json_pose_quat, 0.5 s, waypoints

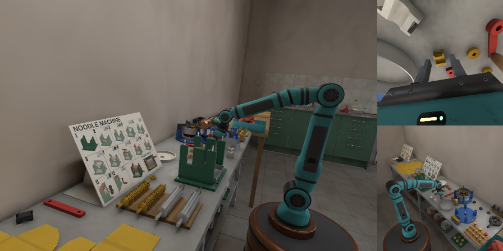R 572 -45 30, 20 -7 -98, 33 94 0, 46. Base. Camera 363 1311 455, 28 -94 -21, -95 -30 8
{"arm": {"position": [0.572, -0.045, 0.030], "rotation": [0.104, 0.167, 0.980, -0.017], "gripper": 0.046}, "base": [0.000, 0.000, 0.000]}

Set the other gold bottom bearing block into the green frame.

{"arm": {"position": [0.571, -0.045, 0.021], "rotation": [0.105, 0.167, 0.980, -0.017], "gripper": 0.006}}
